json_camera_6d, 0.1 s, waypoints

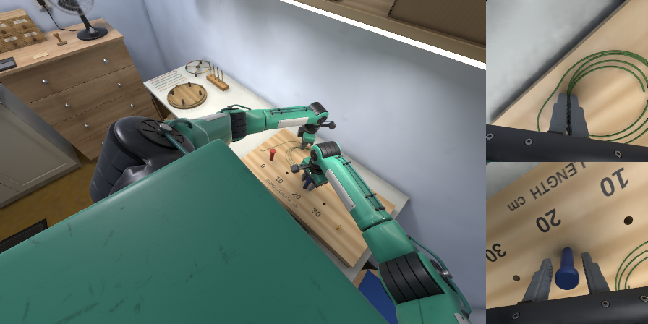R 270 89 791, 1 57 82, -38 -76 53, 41. L 296 -78 937, -1 57 82, -18 81 -56, 3. Base. Camera 778, 0 -57 -83
{"right": {"position": [0.270, 0.089, 0.791], "rotation": [-0.925, 0.316, -0.212, -0.380, -0.760, 0.526], "gripper": 0.041}, "left": {"position": [0.296, -0.078, 0.937], "rotation": [0.984, 0.150, -0.095, -0.178, 0.811, -0.558], "gripper": 0.003}, "base": [0.000, 0.000, 0.000]}

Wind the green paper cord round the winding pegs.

{"right": {"position": [0.269, 0.089, 0.791], "rotation": [-0.925, 0.311, -0.219, -0.381, -0.763, 0.522], "gripper": 0.041}, "left": {"position": [0.295, -0.078, 0.938], "rotation": [0.984, 0.150, -0.095, -0.177, 0.811, -0.558], "gripper": 0.000}, "base": [0.000, 0.000, -0.001]}
